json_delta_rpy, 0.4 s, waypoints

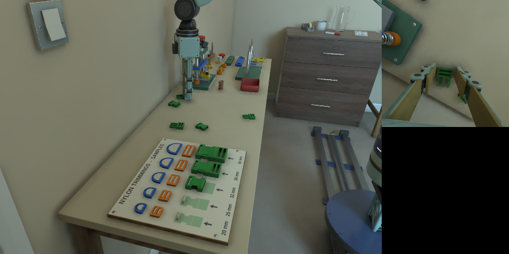R 943 48 30, 0 0 -100, -43 90 0, 51. Camera 605 1148 484, 24 -84 -48, -96 -28 1

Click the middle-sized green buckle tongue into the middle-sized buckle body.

{"arm": {"position": {"x": 0.1, "y": -0.1, "z": -1.8}, "rotation": {"roll": 0.0, "pitch": -0.1, "yaw": 0.0}, "grip": 0.18}}
